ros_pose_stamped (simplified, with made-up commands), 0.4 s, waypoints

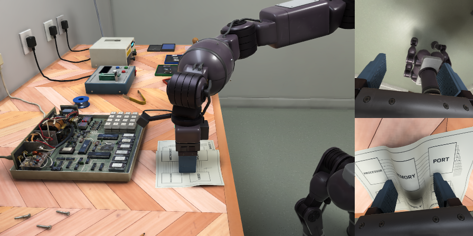R 825 -7 813, 0 0 -100, -26 -96 0, 67. L 510 242 1068, 0 0 -100, 0 -100 0, 94. Camera 1008 540 1229, -25 -85 -47, -96 29 -1
right_pose: {position: {x: 0.8247, y: -0.0073, z: 0.8130}, orientation: {x: 0.991, y: -0.133, z: 0.001, w: 0.001}}
right_gripper: {position: 0.0671}
left_pose: {position: {x: 0.5096, y: 0.2423, z: 1.0681}, orientation: {x: 1.000, y: 0.000, z: 0.000, w: 0.000}}
left_gripper: {position: 0.0940}

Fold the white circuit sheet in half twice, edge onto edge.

right_pose: {position: {x: 0.8241, y: -0.0084, z: 0.8141}, orientation: {x: 0.991, y: -0.133, z: 0.001, w: 0.002}}
right_gripper: {position: 0.0593}
left_pose: {position: {x: 0.5101, y: 0.2423, z: 1.0678}, orientation: {x: 1.000, y: 0.000, z: 0.000, w: 0.000}}
